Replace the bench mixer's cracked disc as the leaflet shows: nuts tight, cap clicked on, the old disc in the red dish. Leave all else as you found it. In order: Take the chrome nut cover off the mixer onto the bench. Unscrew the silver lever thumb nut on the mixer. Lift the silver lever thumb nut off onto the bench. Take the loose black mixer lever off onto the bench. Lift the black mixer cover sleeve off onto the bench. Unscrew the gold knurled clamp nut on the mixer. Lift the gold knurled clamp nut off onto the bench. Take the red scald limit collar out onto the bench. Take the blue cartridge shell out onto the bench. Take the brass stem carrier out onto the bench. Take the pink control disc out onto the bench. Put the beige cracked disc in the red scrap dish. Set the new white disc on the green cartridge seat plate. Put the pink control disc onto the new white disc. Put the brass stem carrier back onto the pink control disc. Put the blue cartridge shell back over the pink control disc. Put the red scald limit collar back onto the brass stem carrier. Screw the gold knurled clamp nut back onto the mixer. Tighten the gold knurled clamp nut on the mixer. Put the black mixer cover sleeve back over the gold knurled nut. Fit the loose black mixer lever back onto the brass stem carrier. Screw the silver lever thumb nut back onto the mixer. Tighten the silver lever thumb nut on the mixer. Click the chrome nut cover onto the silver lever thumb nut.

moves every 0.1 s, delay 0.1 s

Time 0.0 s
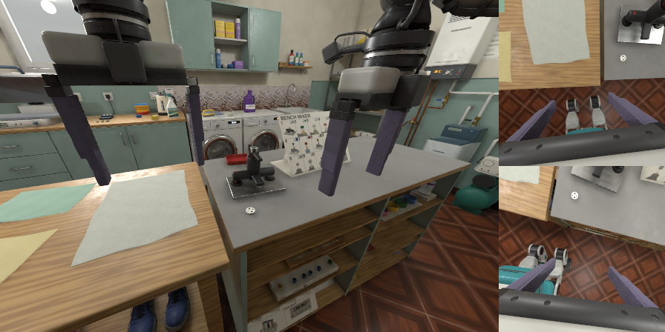C525 R548539316500600500588500548128e609491275 L464532313500600500588500548128e443483243 E471526

hold
R500498500 L500498500
R500494500e500494500 L500494500e500494500
R500489500e500488500 L500489500e500487500
R500483500e500482500 L500483500e500482500
R500478500e500480500 L500478500e500480500
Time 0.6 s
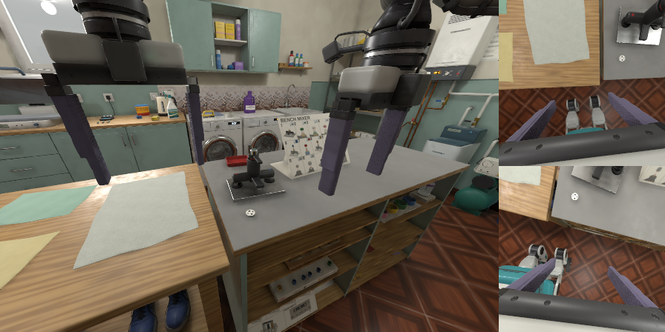C525 R548539316500600500588500548128e609491275 L464532313500600500588500548128e443483243 E471526

R500474500e499478500 L500474500e501480501
R500476500e499478500 L500476500e501480501
R500479500e499479500 L500479500e501480500
R500480500e500480500 L500480500e500480500
R500480500e500480500 L500479500e500480500
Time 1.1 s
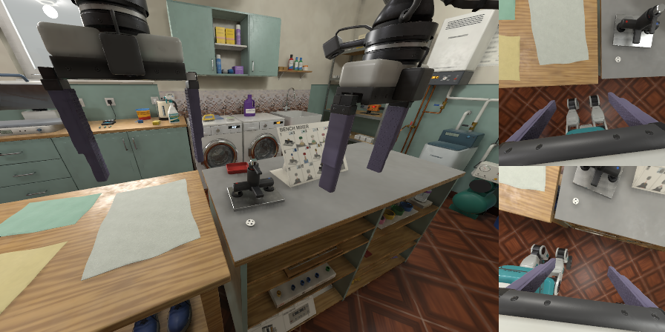C525 R548538316500600500588500548128e608490275 L464530313500600500588500548128e444483243 E471526

R500481500e500480500 L500481500e499480500
R500481500e500480500 L500481500e500480500
R500480500e500480500 L500480500e500480500
R500479500e500480500 L500479500e500480500
R500480500e500480500 L500480500e500480500
